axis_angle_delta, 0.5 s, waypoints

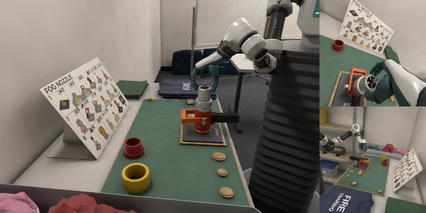R 496 -299 215, -1 0 -100, 12 -99 0, 49, tips 15 13 124, 24 77 125, 6 77 125, -10 41 57, -22 41 51. Base. Camera 1201 31 490, -72 -55 -42, -60 80 -2

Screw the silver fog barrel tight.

position: 0.0 0.0 0.1; rotation: 0.00 -0.01 1.00 59.4; gripper: 5.5; thumb: 0.0 0.0 0.0; index: 0.0 0.2 0.0; middle: 0.0 0.3 0.0; ring: 0.0 0.0 0.8; little: 0.1 -0.2 0.7
base: 0.0 0.0 0.0
